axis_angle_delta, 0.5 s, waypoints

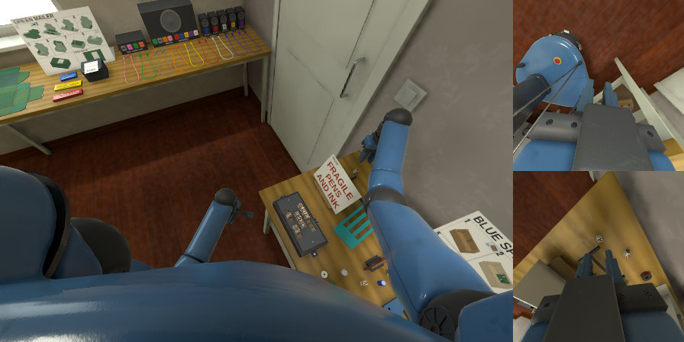R 647 -358 879, -1 0 -100, 11 -99 0, 26. L 356 167 697, 0 0 -100, 93 -36 0, 20. Base. Camera 97 11 1586, 50 9 -86, 17 -98 0

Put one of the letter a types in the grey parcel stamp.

right position: 0.8 -0.2 -2.2; rotation: -0.01 -0.14 -0.99 0.9
left position: 0.0 0.0 0.0
base: 0.0 0.0 0.0
